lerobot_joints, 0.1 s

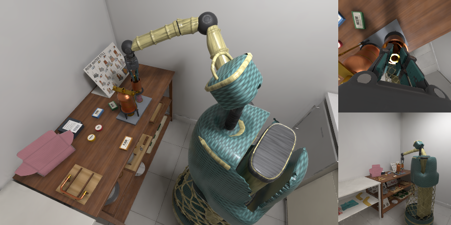R joints 130 24 47 90 129 71 72, 805 -104 270, 0 0 -100, -46 -89 0, 19. Torso joints 594. Base. Camera -34 477 1091, 41 -47 -78, -76 -65 -1
{"j1.pos": 130.3, "j2.pos": 23.9, "j3.pos": 46.8, "j4.pos": 89.7, "j5.pos": 129.0, "j6.pos": 70.8, "j7.pos": 72.3, "grip.pos": 17, "t1.pos": 593.8, "forward.pos": 0.0, "left.pos": 0.0, "turn_left.pos": 0.0}

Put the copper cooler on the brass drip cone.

{"j1.pos": 130.0, "j2.pos": 24.0, "j3.pos": 46.6, "j4.pos": 90.2, "j5.pos": 128.6, "j6.pos": 70.1, "j7.pos": 71.6, "grip.pos": 0, "t1.pos": 593.3, "forward.pos": 0.0, "left.pos": 0.0, "turn_left.pos": 0.0}
